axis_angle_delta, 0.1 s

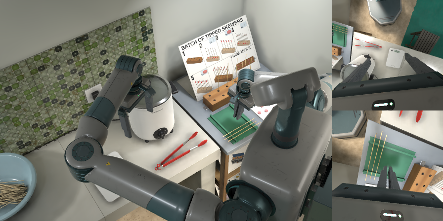R 398 -518 59, 12 -3 -99, 95 -27 12, 7. L 577 -38 411, 0 0 -100, 0 100 0, 128. Base. Camera -92 690 1518, 41 -54 -74, -85 -53 -8

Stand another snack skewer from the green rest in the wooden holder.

right position: -2.4 1.4 -1.2; rotation: 0.89 0.08 -0.46 15.1; gripper: 0.8
left position: 0.0 0.0 0.0
base: 0.0 0.0 0.0
